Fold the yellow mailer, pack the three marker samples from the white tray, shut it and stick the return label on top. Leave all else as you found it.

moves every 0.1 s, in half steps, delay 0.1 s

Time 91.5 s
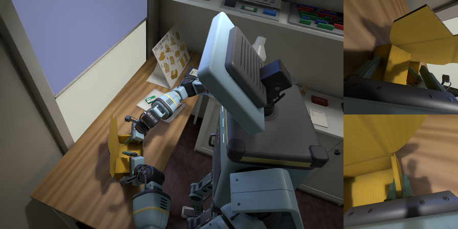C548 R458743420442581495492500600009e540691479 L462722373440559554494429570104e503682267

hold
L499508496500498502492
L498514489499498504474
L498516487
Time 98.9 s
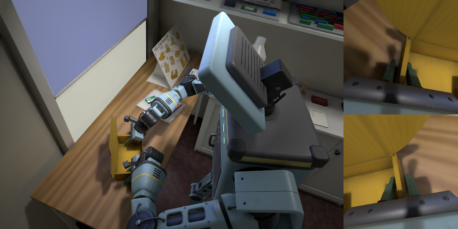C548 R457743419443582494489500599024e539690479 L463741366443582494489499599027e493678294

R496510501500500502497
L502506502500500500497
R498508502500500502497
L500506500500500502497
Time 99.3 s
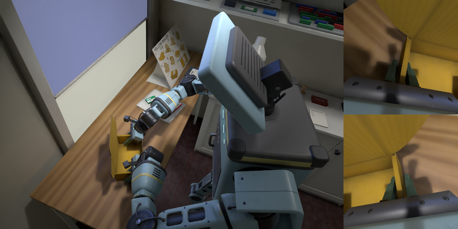C548 R456743419442582494489500599018e539690479 L463742366444582494488500599021e493679295

R498508502500500500497
L500506500498500502497
R496508501500500502497
L500506502500502502497
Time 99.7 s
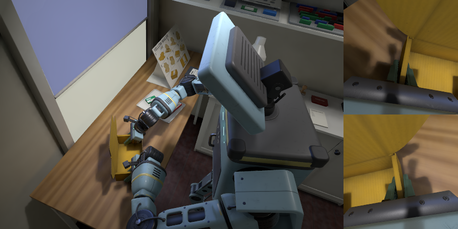C548 R457743419443582494489500599012e539690479 L463742366444582493488500599015e493679295

R498508502500500502497
L500506500500500502497
R498508500500498502497
L500506500500500502497
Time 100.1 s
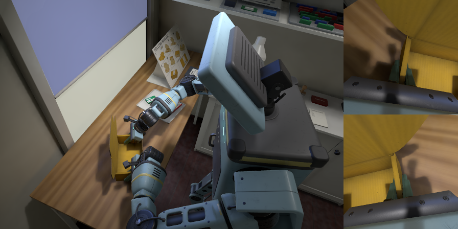C548 R456743420443582494489500599009e539690479 L463742366444582494489500599010e493679295

hold
L500504500
R498498500 L500494500
R496490499500500502500 L494486499500502502500
R484486491500508502500 L467484489500510502500
R473490480500516500500 L443490478500516502500
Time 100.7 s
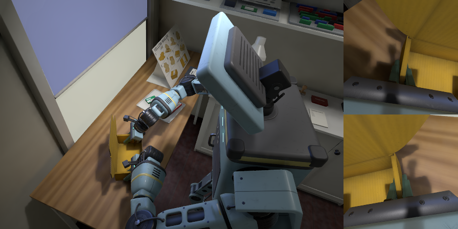C548 R456741419442581495490500600009e539690479 L462740366443582494490500599009e492678294

R467494473498520500500 L430496472500520500500e493470462
R471496474498518500500 L434496475500520500500e494470466
R483496484500512500500 L460498486500512500500
hold
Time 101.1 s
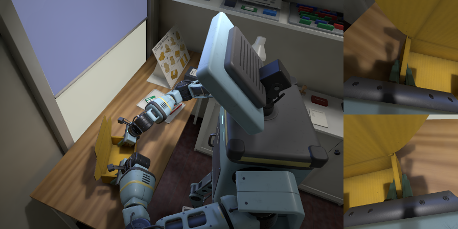C548 R449740414442581502504500600009e533691470 L448738360443582502504500600009e491672287

hold
R500502498
L500502500
hold
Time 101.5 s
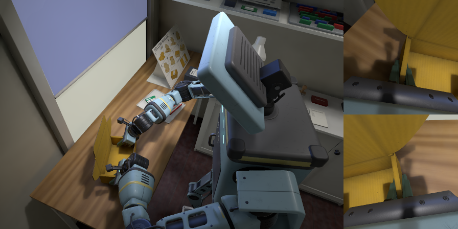C548 R449740414442581503505500600009e532692469 L448738360443582502504500600009e491672286

B500500496
B498500484
B496500468
B495499452
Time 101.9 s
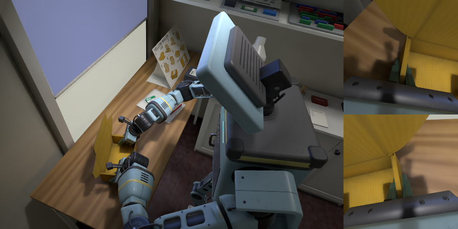C548 R451740418442581505508500600009e535692470 L448738364443582504507500600009e490672288

B493499441
B492500434
B492500433
B493500436
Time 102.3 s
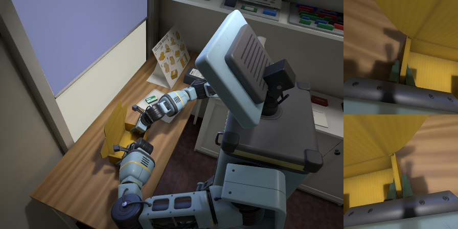C548 R466740440444581515526500597009e556692475 L454738388444582514525501597009e481672303

B494500443
B495500455
B497499470
B499500487
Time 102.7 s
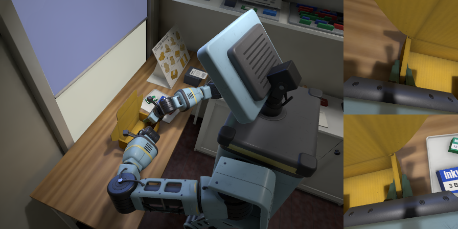C548 R482740456447581524541500591009e578692477 L461738407447582523540501592009e475672321

hold
hold
hold
hold
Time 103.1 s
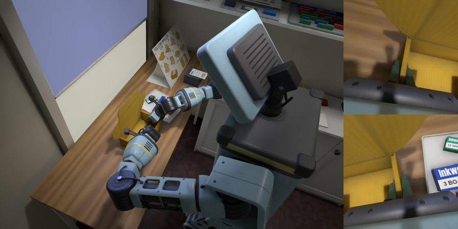C548 R483740457447581524542500591009e581692477 L462738408448582523541500591009e474672323

hold
hold
hold
R498514502 L499514504
R495524503498500498500 L498526508
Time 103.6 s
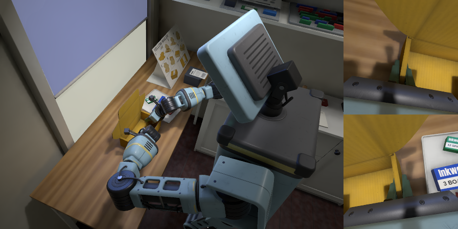C548 R483740457447581524542500591009e581692477 L462738408448582523541500591009e474672323

R496520501 L500522508
R498504500498500500519 L501506506502502500519
R498504498
hold
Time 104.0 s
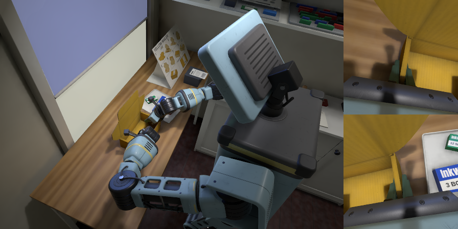C548 R482743458448582524542500591015e580692476 L461741409448582524542500591015e475674324

hold
hold
hold
R515460495 L500454500
R531414490502502500540 L500404500500500502506e481450492
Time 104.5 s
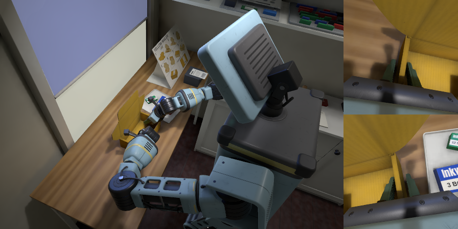C548 R482743458448582523541501591028e580692476 L462742409449582524542499591028e475674324

R536390495504500501540 L497380493500504502500e479432484
R542402504502494498540 L501396484496514499500e481438472
R549436538503472495540 L502426480490536498500e482448458
R557472574504448491537 L502454480487556495500e486454448
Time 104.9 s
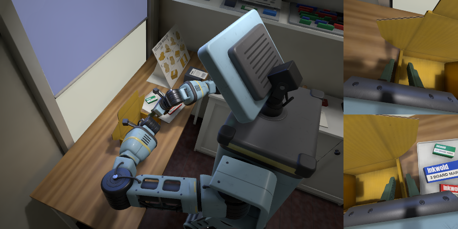C548 R490723456448582523540500592032e584686483 L462720408450583526547500588034e471662319

R561490594504438489500 L504466480485564495500e491456443
R560492598504438491500 L504464478485564495500e494456448
R557496593504440491500e578438536 L503470476485562493500
R552500588504442491500e557448523 L500476478485560493500
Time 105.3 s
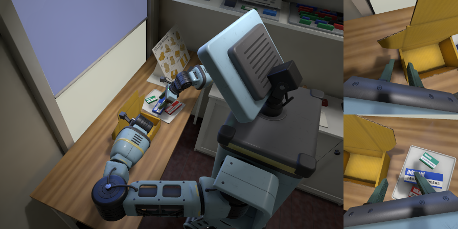C548 R502719474448586503499495600069e603673495 L463711403466587536580507559034e468652308

R533502570504440491500 L495474483487558493500
R511512547504436489500 L493476486487560493500
R494518529507432487500 L482476490487562495500
R484520517507428487500 L462466498487562495500
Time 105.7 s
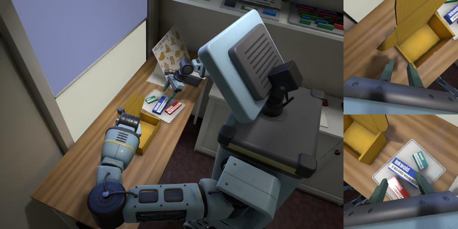C548 R510720489458589484455495589069e609666498 L463705399488592536598506517034e468646302

R482520511506430489500 L446464506485560495500
R480522508506434489500 L437468518485558495500
R482518509506440491500 L436472524487554495500
R489510506503462495500 L460482517492534498500
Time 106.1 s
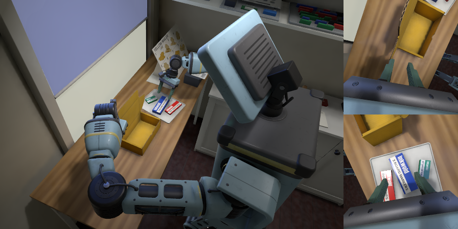C548 R506724492479593470416498554069e593668495 L452698400506596528596502472034e468643310

hold
hold
hold
hold
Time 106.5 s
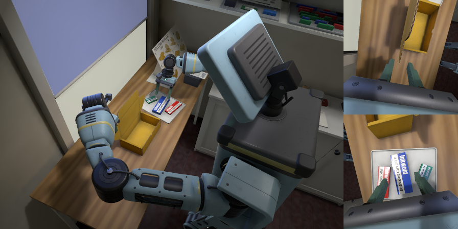C548 R505725493486594468408500539069e587668493 L447695402511597523591500458034e468643317

hold
R498500502 L498502500
R496498501 L498498500
L498498500
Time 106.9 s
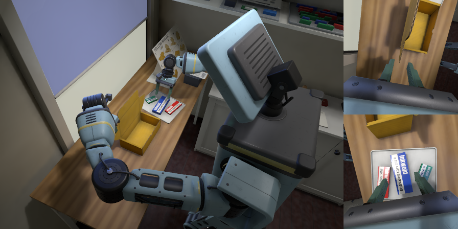C548 R505726493486594468408500540069e586668493 L447696402511597523591500458034e468643317

hold
hold
R503542507500502500500
R506582513500506500500
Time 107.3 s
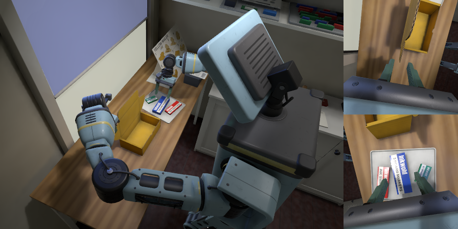C548 R504725493486594469408500540069e586667492 L446695402510597523591500458034e468643317

R506590509
R501566504e490520488
R500536500e491508494
R500512500500500500460
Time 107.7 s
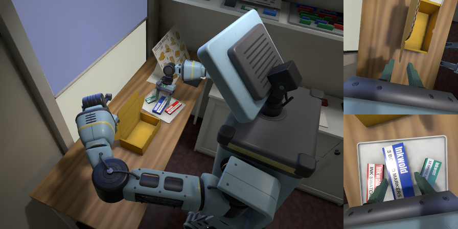C548 R505742495486594469409500542069e584674489 L446695402510597523591500458034e468643317

R500502500500500500460 L500502500
R500500500500500500460
R500500500500500500490
R500494500500500500490
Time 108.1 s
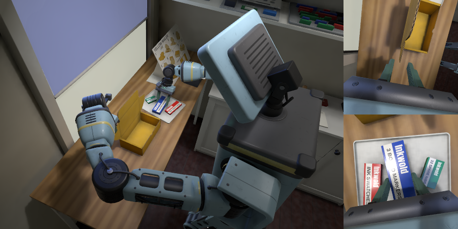C548 R505743495485594469409500542054e584674489 L446695402510597523591500458034e468643317

R500464500500500500490
R502428500500500500490
R502400502
R502392500
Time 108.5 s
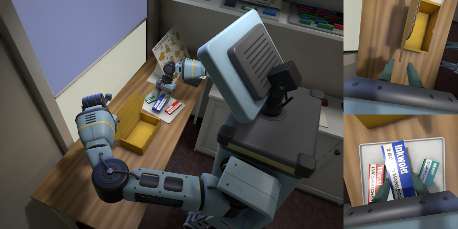C548 R505736495485594469409500542054e586671491 L446695402510597523591500458034e468643317

R500430500
R500476500
hold
hold
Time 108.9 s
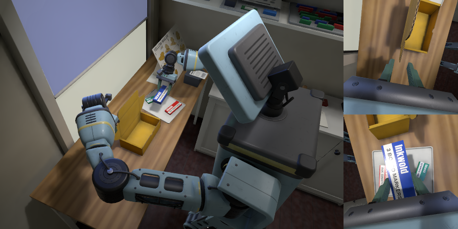C548 R505721495486594469409500542054e587666493 L446696402511597523591500458034e468643317

hold
hold
R500498498
hold
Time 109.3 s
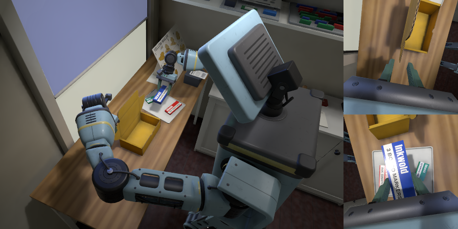C548 R505721495485594469409500542054e587666494 L446695402510597523591500458034e468643317

hold
hold
R500490461500498500500
R497482422500496500500e507494505
R479488402500496500500
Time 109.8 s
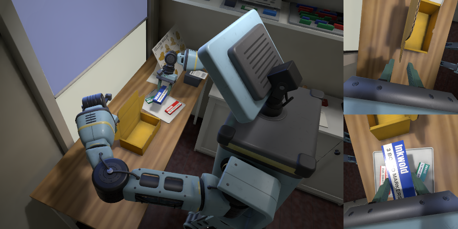C548 R505720492486594468409500542054e588666494 L446695402511597523591500458034e468643317

R458496396
R446502391
R446502393500498500500
R447500396
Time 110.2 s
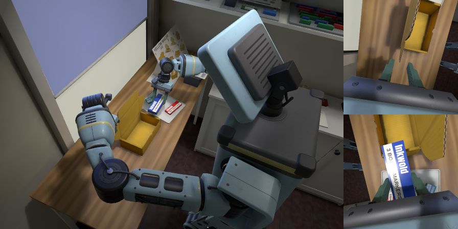C548 R497719470486594468408500540054e581667491 L446695402510597523591500458034e468643317

R448500394e434502460
R446500393500498500500e432500454
R449506400e435504448
R457530418e449516451
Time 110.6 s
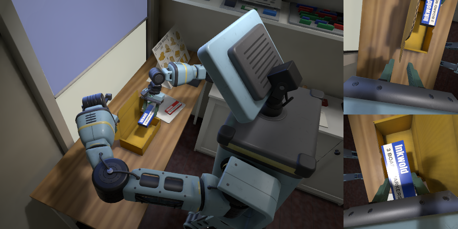C548 R486719447487594469408500539054e567668482 L446695402510597523591500458034e468643317

R470558445e467526459
R483582470
R493588493
R498578502
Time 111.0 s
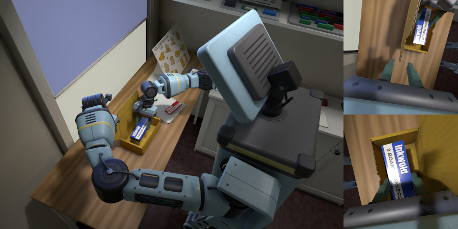C548 R478730433487594469408500538054e559673472 L446696402511597523591500458034e468643317

R500560502
R500532500
R502510500500500500512
hold
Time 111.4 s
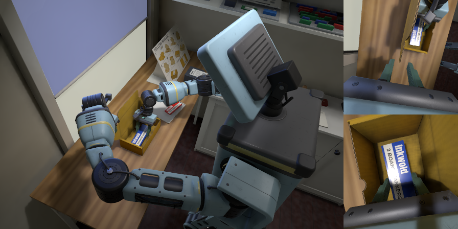C548 R478743433487594468408500538054e559679468 L446695402510597523591500458034e468643317

hold
hold
hold
hold
R500454500
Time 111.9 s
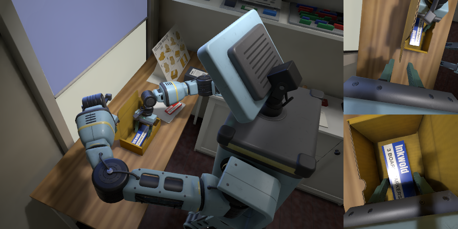C548 R478743433487594468408500538066e559679469 L446695402510597523591500458034e468643317

R504408501500500500492
R509390508e505448536
R519404518500502500500
R540442545500508500500
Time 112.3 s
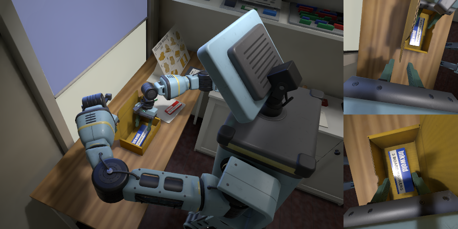C548 R479728434487594468408500538058e560672473 L446695402510597523591500458034e468643317

R559482573498512498500
R566504587498514498500
R568508587500514500500
R569510585500512500500e586494548
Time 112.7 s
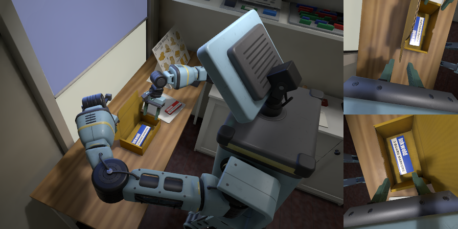C548 R490720448484594470411500546058e572670485 L446696402511597523591500458034e468643317

R567510585500512500500e584490539
R566510587500514500500e583490533
R566508587498514500500
R570512587498512498500 L500502500500500498500
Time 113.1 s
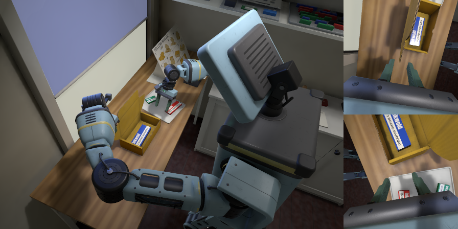C548 R505722466481594472416499555058e591668494 L446695402510597523591500458034e468643317

R568510587500512500500
R567510585500514500500
R564508580500514498500
R539504551
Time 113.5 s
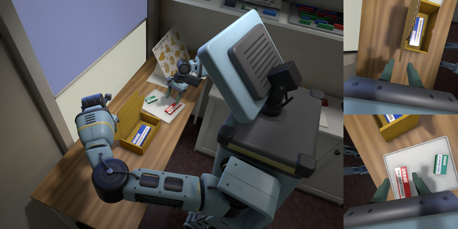C548 R520724485478594473422500563058e608666498 L446695402511597523591500458034e468643317

R511502516500502500500
hold
hold
R499542496
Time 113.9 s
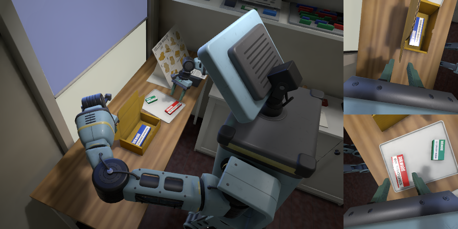C548 R525725492478594474424500565058e613665499 L446695402511597523591500458034e468643317

R498584491e489526492
R500590492
R498564498
R500536500
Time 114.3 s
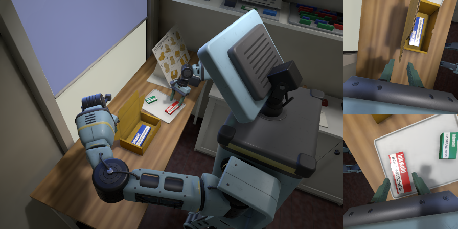C548 R525738490478594474424500565058e611670497 L446696402511597523591500458034e468643317

R500512500500500500460
R500502500500500500460
R500500500500500500460
R500500500500500500490
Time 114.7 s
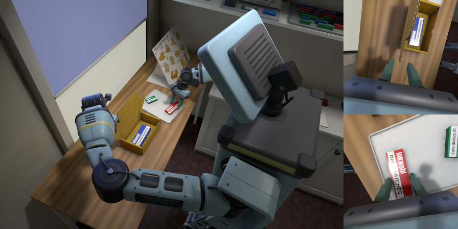C548 R525743490478594474424500565044e611672496 L446695402511597523591500458034e468643317

R500494500500500500490
R500466500500500500490
R500430502
R500400500
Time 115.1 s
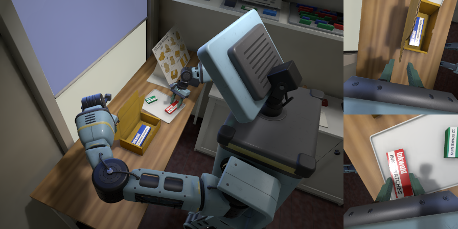C548 R525740490478594474424500565044e611671497 L446696402511597523591500458034e468643317

R502392498
R500430500
R500476500
hold
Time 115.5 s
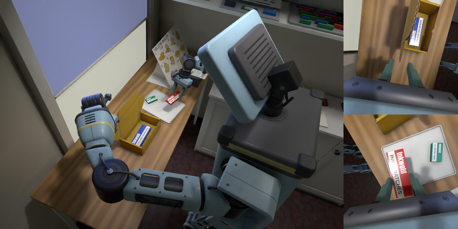C548 R525721490478594474424500565044e614664499 L446695402511597524591500458034e468643317

hold
R459496471500488500500e456502497
R422492442500476500500
R409492423502474500500
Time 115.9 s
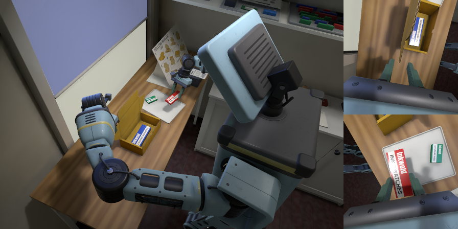C548 R522720488478594473422500563044e610664499 L447695402511597523591500458034e468643317

R417494416502480500500
R428496410500488500500
R435500407500490500500
R436500404500490502500e423504466
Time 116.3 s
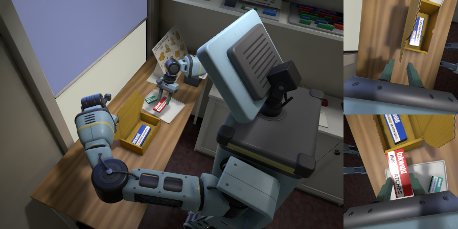C548 R505719473483594470414500551044e589667494 L446695402511597523591500458034e468643317

R436500404500492502500
R435498406500492500500
R437502406500492500500
R440512411500492500500
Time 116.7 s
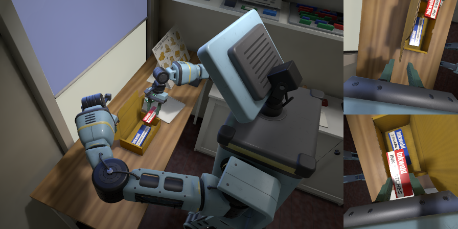C548 R489719449485594469410500544044e572668485 L446695402511597523591500458034e468643317

R447528420500492500500
R465556450
R485578483e489530475
R496576499500500502500e501528486
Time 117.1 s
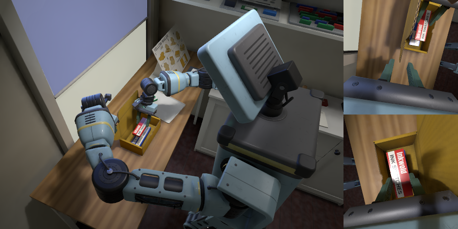C548 R478726433488594469408501539044e559672472 L446695402511597523591500458034e468643317

R499556504
R500528502
R500512498500500500515
R500502498
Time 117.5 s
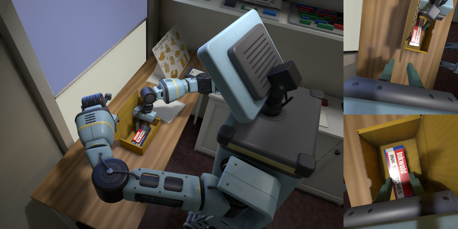C548 R478738433487594468408500539044e558677470 L446695402511597524591500458034e468643317

hold
R502500502
hold
hold
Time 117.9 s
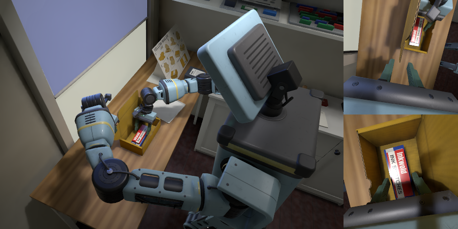C548 R478738433487594468408500539059e559677470 L446695402511597523591500458034e468643317

hold
R502448498
R507400504500500500494
R520402534500504500500
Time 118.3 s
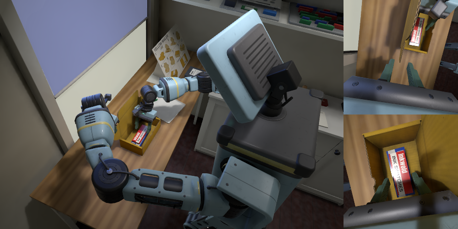C548 R478731433487594468408500539056e559676471 L446696402511597523591499458034e468643317

R536438566500508500500
R547468591500512500500e562480559
R554488607500512500500e570484559
R556498609498512500500
